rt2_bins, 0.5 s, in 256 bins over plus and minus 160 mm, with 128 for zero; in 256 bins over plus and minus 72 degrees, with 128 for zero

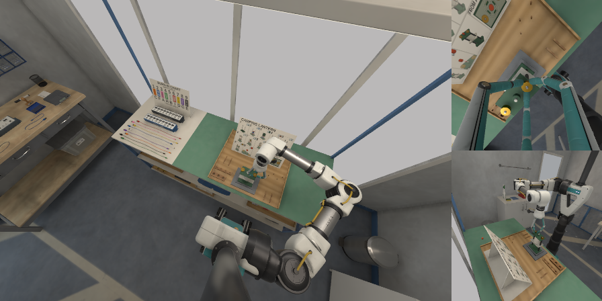R 414 -14 201, 0 1 -100, -99 -14 0, 18, tips 0 -14 198, 14 4 198, -15 9 199. Base. Camera 37 19 1136, 43 20 -88, 42 -91 0

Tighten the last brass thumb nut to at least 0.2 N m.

0 128 128 128 128 128 128 223 128 113 132 150 126 134 113 148 137 128 128 128
